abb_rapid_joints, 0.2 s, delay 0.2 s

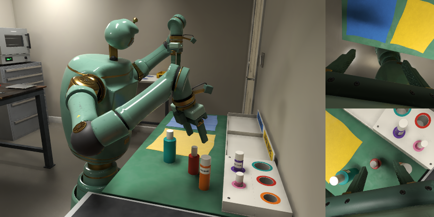R joints 77 57 -41 108 127 -119 36, 530 -275 1014, 27 31 -91, 75 -66 0, 62. L joints 144 52 -85 117 -103 142 -161, 348 221 1174, 0 0 -100, 0 -100 0, 110. Torso joints 242. Base. Camera 616 -1005 1316, -25 93 -28, 96 27 1
T_ROB_R: MoveAbsJ [77.1,56.8,-40.7,108.4,126.6,-118.5,36.3], vmax, fine, tool0;
T_ROB_R: g_MoveTo 61.6;
T_ROB_L: MoveAbsJ [144.0,51.8,-84.7,116.7,-103.0,142.1,-161.4], vmax, fine, tool0;
T_ROB_L: g_MoveTo 110.0;
Set_torso [241.5];
Set_base [0.0,0.0,0.0];

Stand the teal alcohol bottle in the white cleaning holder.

T_ROB_R: MoveAbsJ [74.8,60.2,-36.5,121.7,136.8,-116.9,32.2], vmax, fine, tool0;
T_ROB_R: g_MoveTo 71.6;
T_ROB_L: MoveAbsJ [144.0,51.8,-84.7,116.8,-103.0,142.1,-161.3], vmax, fine, tool0;
